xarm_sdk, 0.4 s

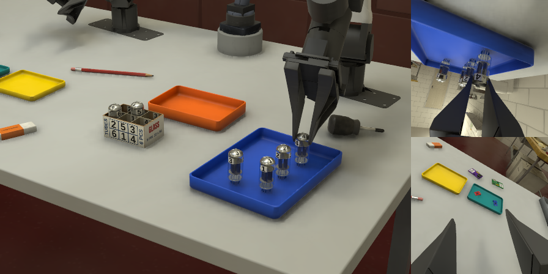R 273 -316 117, 92 18 -35, 36 -73 58, 75. L 377 396 54, 73 20 -65, -29 96 -3, 21. Camera 1183 859 506, -70 -56 -45, -63 78 0
right.set_servo_cartesian([273.5, -316.0, 117.0, 120.7, -47.3, 77.3])
right.set_gripper_position(850)
left.set_servo_cartesian([376.9, 396.1, 53.6, -177.1, 49.1, -160.9])
left.set_gripper_position(238)

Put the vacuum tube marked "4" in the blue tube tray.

right.set_servo_cartesian([273.5, -315.9, 117.0, 120.7, -47.3, 77.3])
left.set_servo_cartesian([377.0, 396.1, 52.3, -177.1, 49.0, -160.9])
left.set_gripper_position(420)
